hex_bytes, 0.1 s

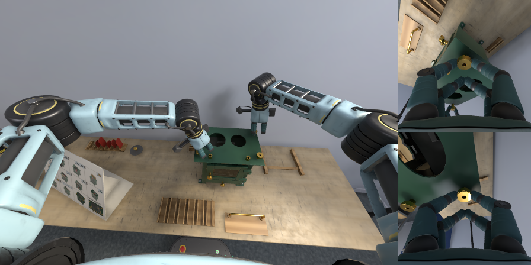R 264 482 412, 24 97 -8, 33 0 94, 17, tips 19 -17 130, 19 16 131, -19 6 126, -19 -5 126. L 13 483 319, 21 97 14, -57 0 82, 17, tips 19 16 130, 19 -17 131, -19 -5 126, -19 5 126. Base. Camera 786, 0 77 64, 100 0 0

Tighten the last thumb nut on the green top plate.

80B7D37FF8B0801A86FAD7FF7ED81380080F8118008148168007ED8198047D38018AF805A90FB87FC80D8168007F18198007E982080081D820800800800
